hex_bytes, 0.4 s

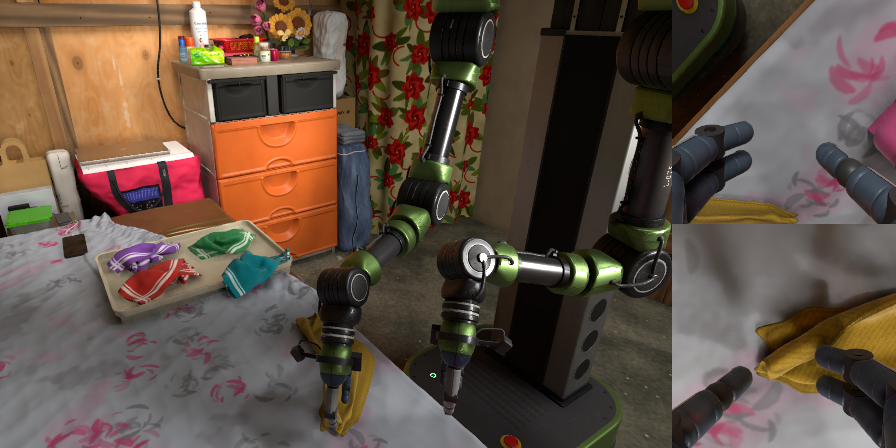R -2 678 652, 0 100 0, 19 0 98, 44, tips 0 -31 146, 12 30 146, -12 30 146. L 196 600 611, 0 100 0, -27 0 -96, 45, tips 0 32 146, 12 -30 146, -12 -30 147. Base. Camera 1192, 0 41 91, 100 0 0

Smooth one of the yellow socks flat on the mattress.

80F80F82E7E9812800A5B800800800800800800800800800800800800800800800A45800800800800800800800800800800800800
